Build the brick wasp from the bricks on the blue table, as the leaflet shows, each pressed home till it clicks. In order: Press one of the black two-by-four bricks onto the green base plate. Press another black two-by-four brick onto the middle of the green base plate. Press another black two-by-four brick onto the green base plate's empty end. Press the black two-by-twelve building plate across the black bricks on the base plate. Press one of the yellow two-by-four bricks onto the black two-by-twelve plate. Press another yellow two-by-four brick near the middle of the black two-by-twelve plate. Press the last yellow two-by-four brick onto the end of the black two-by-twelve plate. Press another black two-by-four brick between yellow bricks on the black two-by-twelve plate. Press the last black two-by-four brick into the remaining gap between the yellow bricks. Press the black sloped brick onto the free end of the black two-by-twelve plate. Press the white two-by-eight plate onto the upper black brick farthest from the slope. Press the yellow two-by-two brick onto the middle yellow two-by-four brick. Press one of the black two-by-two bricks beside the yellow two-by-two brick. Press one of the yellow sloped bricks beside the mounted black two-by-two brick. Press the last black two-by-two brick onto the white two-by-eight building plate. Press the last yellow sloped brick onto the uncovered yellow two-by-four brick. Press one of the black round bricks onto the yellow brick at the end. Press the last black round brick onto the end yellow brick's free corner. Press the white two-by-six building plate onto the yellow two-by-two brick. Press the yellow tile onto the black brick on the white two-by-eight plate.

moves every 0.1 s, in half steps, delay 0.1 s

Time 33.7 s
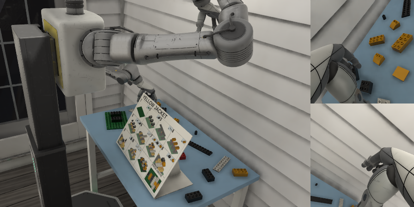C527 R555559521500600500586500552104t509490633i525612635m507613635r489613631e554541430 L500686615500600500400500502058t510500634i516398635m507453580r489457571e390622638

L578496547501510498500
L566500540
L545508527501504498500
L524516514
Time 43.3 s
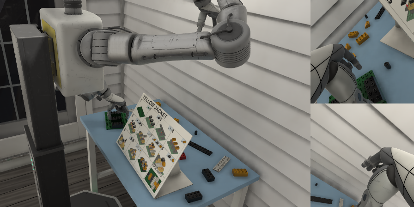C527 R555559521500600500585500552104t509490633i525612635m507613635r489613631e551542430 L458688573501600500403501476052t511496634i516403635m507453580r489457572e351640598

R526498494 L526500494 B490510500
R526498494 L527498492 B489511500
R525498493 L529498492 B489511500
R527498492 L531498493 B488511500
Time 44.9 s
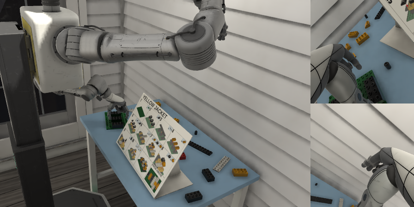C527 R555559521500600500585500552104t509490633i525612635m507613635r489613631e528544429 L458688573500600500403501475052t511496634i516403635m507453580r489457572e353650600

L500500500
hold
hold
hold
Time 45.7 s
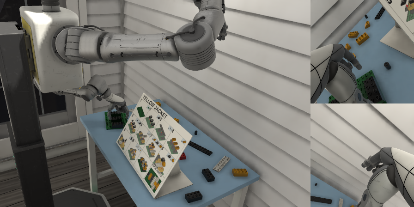C527 R555559521500600500586500552104t509490633i524612635m506609635r489612632e528544429 L458688572501600500403501476052t511496634i516403635m507453580r489457572e353650600

Ri494500499m501453449r501439447
Rm502478460r505468448
Rm501495481r502494470
Rr500499491
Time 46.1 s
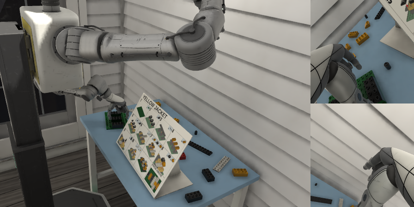C527 R555559521500600500586500552072t509490633i517609635m506548586r490544584e528544429 L458688573501600500403501476052t511496634i516403635m507453580r489457572e353650600

Rm500500498r500499495
R496492505t501505501i499500500 Lt500499500i500501500
R491480511t501508501i499497500
R485482522t502510501i500494500 L497498501
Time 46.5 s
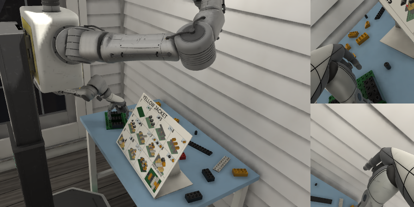C527 R555559521500600500586500552070t509491633i516607636m507547580r489543572e528544429 L458688572501600500403501476051t511496634i516403635m507453580r489457572e353650600

R476516538t501510500i500491500 L497496501
R471556549t501509499i500491499 L498492506
R470584552t502509497i500491496 L496486516
R471594551t502509493i500491493 L489480532
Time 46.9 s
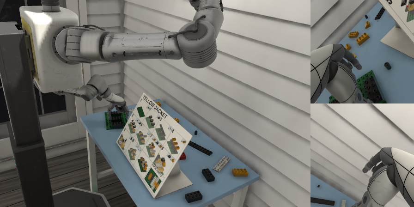C527 R552562527500600500586500552052t511504634i516597636m507547580r489543572e531545435 L458688573501600500403501475051t511495634i516403635m507453580r489457572e353650600

R469598550t502510491i500491491 L482480555500498500500
R469596550t502510491i500491491 L477480577
R471596551t501508498i501495499r500500499 L473478593500496500500
R471596551t499497502i500501500 L471476603500496500500e462446571
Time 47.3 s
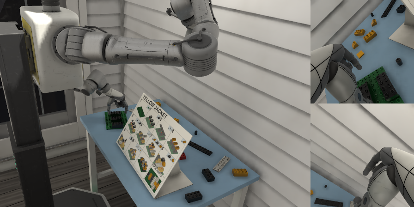C527 R546582538500600500586500552032t514517625i516584626m507547580r489543572e534554441 L456684583501600500403501475051t511495634i516403635m507453580r489457572e349646607

R469598550t500498499i500499498 L470476604500496500500e461440573
R471596551t500500497i500498497 L471476603500496500500e461436568
R471598549t501504496i500497498r500500501 L471476603500496500500e462434560
R472596547t500503500i500498499 L471476603500494500500e464430556
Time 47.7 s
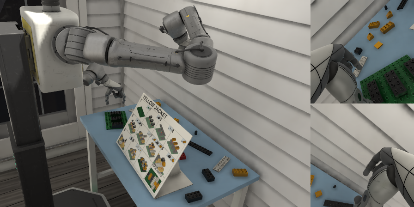C527 R541603548500600499586501552031t514518623i517582624m507547580r489543571e536565451 L450679604500600500404500472051t511495634i516403635m507453580r489457572e340634621

R470598546t501511499i502488497m500500497r500500498 L471476603
R471596549t500501500i500500501m500501500r500500499e494568552 L472476601502494501500
R471596549t500501499i500498500m500500501 L471476603
R472596547t499496500i499506501r500500501 L471476603500494500500
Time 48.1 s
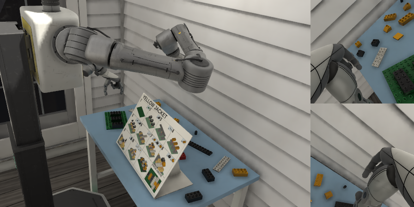C527 R535623559500600499585501552019t516525622i518574622m507547579r489543570e536578461 L444675626500600500405500469051t511495634i516403635m507453580r489457572e333619632

R472598547r500500501 L471474603
R472598547 L472474599501496498500
R472598547e475566550 L472476594503496499500
R474596548e471566549 L475478587502496501500
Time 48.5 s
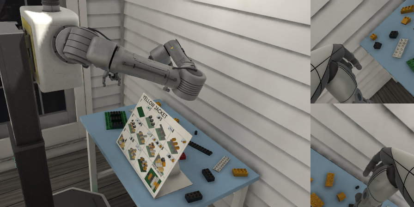C527 R529643569499600499585501552026t515522622i517580623m507547580r489543571e533590472 L438670647500600499406500466051t511495634i516403635m507453580r489457572e327603640

R475596546e469562550 L477480577
R480596548e469556550 L482482564500498500500
R487596553503496499500e466552551 L486486550
R507584551503494499500e470540546 L489488537502498501500
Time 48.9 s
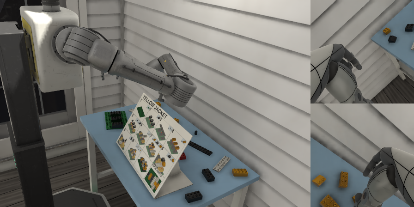C527 R524664580499600499585501552026t515521622i517580623m507547580r489543571e527603482 L434666664500600499407500464051t511495634i516403635m507453580r489457572e326590644

R543558537501492498500e483516530 L493492517502498501500
R572530510503490499500e502496501 L497496501
R582508462503488499500e518484456
R579498422503488499500e524480419
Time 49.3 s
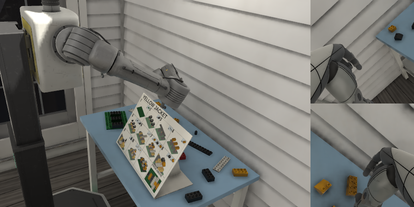C527 R531677588500600499582501557026t515521622i517580623m507547580r489543571e523607488 L432665669500600500407500463051t511495634i516403635m507453580r489457572e326587646

R571494401502488501500e525476402
R560496397502488501500e519474400
R555498397500488500500e514472402
R555498397500488500500
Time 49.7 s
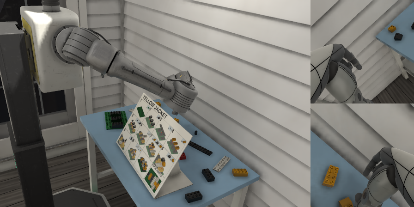C527 R545677571500600500577500564026t515521622i517580623m507547580r489543571e528603470 L433665668500600500407500463051t511495634i516403635m507453580r489457572e326587645

R555502397500488500500
R553508398500488500500
R548522403500488500500
R542538418502490501500
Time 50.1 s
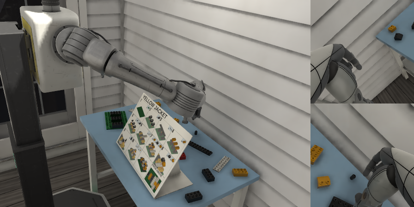C527 R556678550501600500571500570026t515521622i517580623m507547580r489543571e529596451 L432665669500600500407500463051t511495634i516403635m507453580r489457572e326587645

R531552441502494501500
R517556464500496500500
R507552483
R502538494500498500500
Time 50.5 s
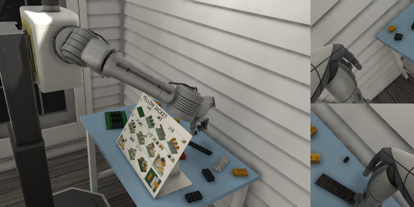C527 R563688537500600500567500574026t515521622i517580623m507547580r489543571e528596444 L433665669500600500407500463051t511495634i516403635m507453580r489457572e326587645

R499522497
R499508497
hold
hold
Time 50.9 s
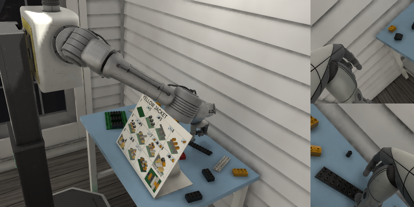C527 R564694537500600500566500575026t515521622i517580623m507547580r489543571e527599445 L433665669500600500407500463051t511495634i516403635m507453580r489457572e326587645

hold
hold
hold
R497496497
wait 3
R500516496
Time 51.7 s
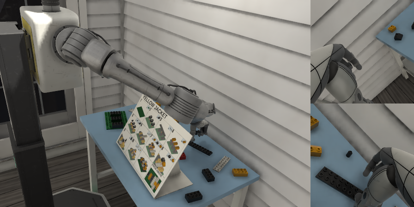C527 R563693537500600500566500575026t515521622i517580623m507547580r489543571e527599445 L433665669500600500407500463051t511495634i516403635m507453580r489457572e326587645

R500532494
R499544493
R500542496
R500536496
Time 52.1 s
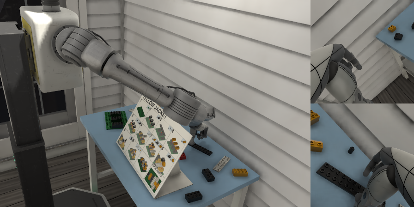C527 R563699536500600500566500575026t515521622i517580623m507547580r489543571e526601447 L432665669500600500407500463051t511495634i516403635m507453580r489457572e326587645

R499526497
R499512497
hold
R498498499
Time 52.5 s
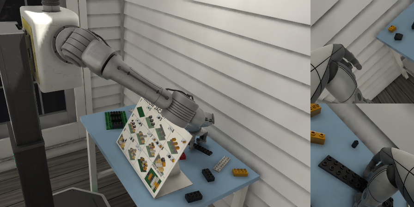C527 R564705535500600500566500575026t515521622i517580623m507547580r489543571e525605449 L433665669500600500407500463051t511495634i516403635m507453580r489457572e326587645

hold
Rt500502500i500499500
Rt501505500i501496500
Rt501505500
Rt501505500i501496501
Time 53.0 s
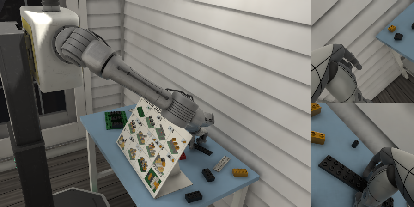C527 R564705536500600500566500575022t515524622i517578623m507547580r489543571e525605449 L433665669500600500407500463051t511495634i516403635m507453580r489457572e326587645

Rt501504500i500496501
Rt501504500i500496500
Rt501504500i500495500
Rt500501500i500497500
Rt500502499i500497499m500500499
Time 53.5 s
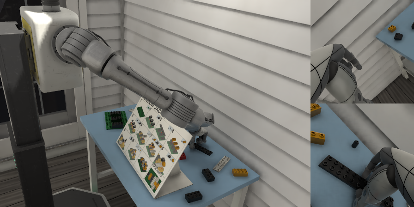C527 R564705536500600500566500575014t516530622i518573624m507547580r489543571e525605449 L432665669500600500407500463051t511495634i516403635m507453580r489457572e326587645

Rt500504499i501495498m500500496r500500497
hold
R499492497t500505499m500500496r500500497
R499486497t500505499m500500497r500500497
R498480499t500505499m500500497r500500497
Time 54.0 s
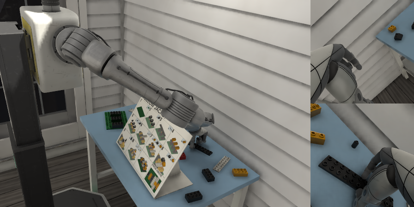C527 R564704536500600500566500575013t516530622i518571623m507547576r489543568e525604449 L432665669500600500407500463051t511495634i516403635m507453580r489457572e326587645

R498474499t500505499i500495499m500500497r500500497
R499462497t500505499m500500497r500501497
R499450497e505480483
R497432503500504500500t500505499i501495498m500501498r500501498
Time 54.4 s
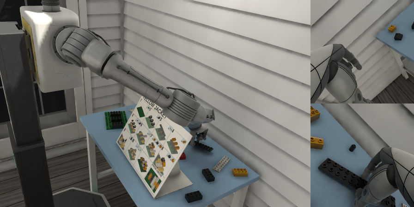C527 R564699536500600500566500575013t516531622i518571624m507547572r489544564e526602447 L433665669500600500407500463051t511495634i516403635m507453580r489457572e326587645

R493416508502506501500
R483406525502508501500t500505499r500501499
R474410543501508503500
R464428567501510503500
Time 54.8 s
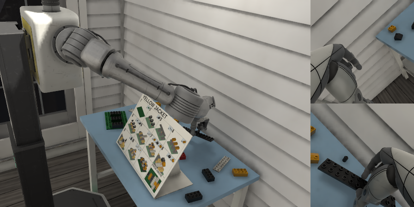C527 R562684538500600501569499572013t516530622i518571624m507548570r489545562e527595442 L433665669500600500407500463051t511495634i516403635m507453580r489457572e326587645

R454450585501510503500
R447474593499510502500
R445488596500512500500
R445496596502512501500
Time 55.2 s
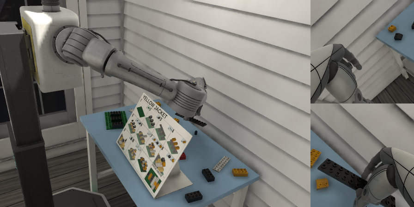C527 R554673554499600501574500567013t516530623i518571624m507548570r489545562e530595453 L432665669500600500407500463051t511495634i516403635m507453580r489457572e326587645

R447498597502514501500
R445498596502514501500
R443498596502514501500e479532599
R438498589504512502500
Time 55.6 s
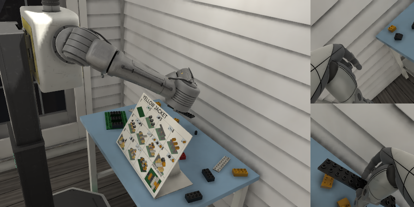C527 R543672575498600502580500559013t516530623i518571624m507548570r489545562e529601472 L432665669500600500407500463051t511495634i516403635m507453580r489457572e326587645

R428498581504514502500
R416498567503514499500
R404498554503514499500e470512578
R395498535502514501500e481490572
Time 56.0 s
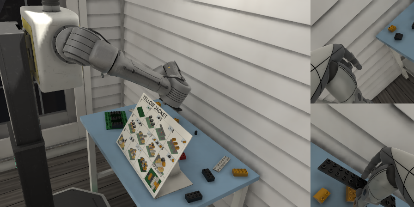C527 R528672592497600504586500551013t516531623i518571624m507548570r489545562e523606491 L432665669500600500407500463051t511495634i516403635m507453580r489457572e326587645

R391498518504514502500e490468572
R390500500502514501500e490468565
R387498490502512501500e486470566
R387498486502512501500e480470570
